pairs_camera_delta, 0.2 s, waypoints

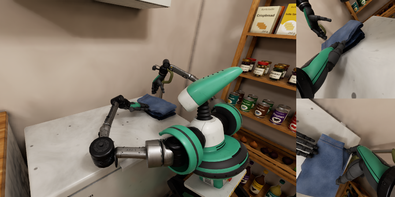R 76 -48 1115, 12 99 6, -61 3 79, 96, tips 15 -12 123, 21 106 124, 4 107 125, -12 107 121, -28 104 102. L -72 121 1010, 11 79 60, -71 49 -51, 30, tips 56 -104 74, 27 -143 97, 4 -154 101, -18 -145 98, -40 -121 88. Base. Camera 1420, 8 -90 -44

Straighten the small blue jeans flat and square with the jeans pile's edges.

R: position x=-1 y=+6 z=+3 thumb thumb_x=+0 thumb_y=+0 thumb_z=+0 index index_x=+0 index_y=-1 index_z=+0 middle middle_x=+0 middle_y=+0 middle_z=+0 ring ring_x=+0 ring_y=+0 ring_z=+0 little little_x=+0 little_y=+0 little_z=+0 | L: position x=+0 y=+3 z=+1 rotation rx=-0.8 ry=-0.2 rz=+0.5 grip=-3 thumb thumb_x=-1 thumb_y=+0 thumb_z=+0 index index_x=+0 index_y=+1 index_z=+1 middle middle_x=+0 middle_y=+6 middle_z=+6 ring ring_x=+0 ring_y=+0 ring_z=+0 little little_x=-1 little_y=-2 little_z=-3 | base forward=+0 left=+0 turn_left=+0.0
